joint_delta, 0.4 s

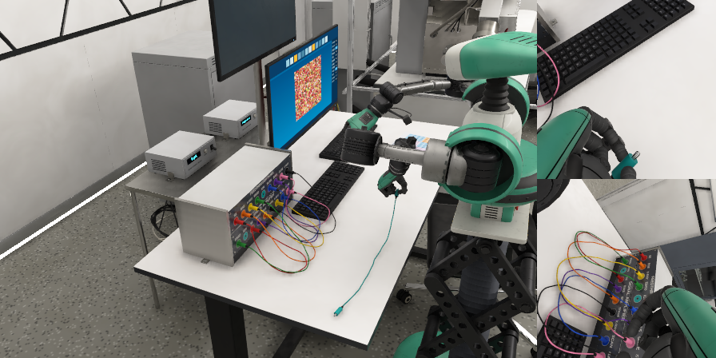R joints 78 68 -72 130 70 -55 -16, 444 -135 285, 46 -16 -87, 30 95 -1, 8, tips 18 31 106, 18 64 108, 7 44 74, -10 40 66, -21 39 60. L joints 95 1 -115 107 61 -56 115, 280 -166 104, -37 -21 -91, -93 18 33, 0, tips 19 -36 106, 19 -57 107, 6 -45 63, -10 -43 56, -22 -42 50. Torso joints 349. Base. Camera -33 1376 1031, 41 -77 -48, -89 -44 -6

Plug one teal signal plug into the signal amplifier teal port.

R501500501500502500500501t500500500i500500500m500500500r500500500l499500500 L329330491309342302530500t503474483i507525477m500500500r500500500l500499499 B500500500
